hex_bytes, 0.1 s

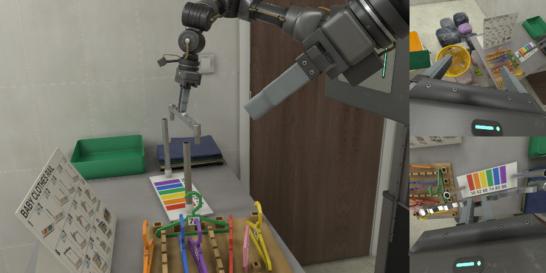R -82 285 1239, -19 98 -7, -31 1 95, 18. L 78 93 450, -69 64 33, 42 0 91, 110. Base. Camera 1472, -1 30 95, 100 3 0

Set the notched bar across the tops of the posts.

8578A77FA800800800FF7800800800800800800000800800800
